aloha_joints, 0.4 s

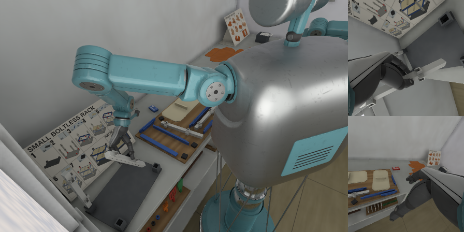R joints 57 91 -54 133 69 -50 67, 412 -301 354, 8 39 -92, 99 -15 2, 96, tips 15 -12 123, 21 106 124, 4 106 125. L joints -10 112 -36 117 84 -73 93, 132 526 202, -67 -29 -69, -2 -91 41, 15, tips 15 -31 125, 21 -61 126, 4 -61 125. Torso joints 406. Base. Camera -396 449 835, 74 -17 -65, -28 -96 -6
[-0.180, 1.952, -0.636, 2.039, 1.460, -1.272, 1.616, 0.15, 0.015, -0.031, 0.125, 0.021, -0.061, 0.126, 0.004, -0.061, 0.125, 0.989, 1.586, -0.939, 2.325, 1.197, -0.872, 1.170, 1.00, 0.015, -0.012, 0.123, 0.021, 0.106, 0.124, 0.004, 0.106, 0.125, 0.406, 0.000, 0.000, 0.000]

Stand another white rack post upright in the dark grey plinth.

[-0.258, 1.912, -0.687, 1.874, 1.545, -1.395, 1.636, 0.00, 0.016, -0.049, 0.119, 0.020, -0.053, 0.123, 0.005, -0.052, 0.122, 0.989, 1.586, -0.939, 2.325, 1.196, -0.873, 1.170, 1.00, 0.015, -0.012, 0.123, 0.021, 0.106, 0.124, 0.004, 0.106, 0.125, 0.406, 0.000, 0.000, 0.000]
